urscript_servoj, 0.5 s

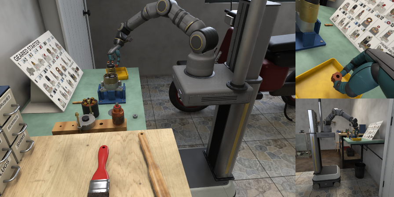R joints 56 58 18 68 29 64 -80, 482 -249 896, -15 30 -94, 90 44 0, 5, tips 13 27 104, 13 52 105, 6 38 52. Torso joints 578. Base. Camera 406 919 1379, -8 -84 -53, -100 10 0
servoj([0.9789, 1.0113, 0.3171, 1.1852, 0.5072, 1.1108, -1.4016])
rq_move(239)
set_thumb([0.013, 0.027, 0.104])
set_index([0.013, 0.052, 0.105])
set_middle([0.006, 0.038, 0.052])
set_torso([0.578])
set_base([0.000, 0.000, 0.0000])

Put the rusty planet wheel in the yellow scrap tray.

servoj([0.9723, 1.1135, 0.3139, 1.1513, 0.5046, 1.0586, -1.4474])
rq_move(255)
set_thumb([0.014, 0.032, 0.102])
set_index([0.014, 0.046, 0.103])
set_base([0.000, 0.000, -0.0001])
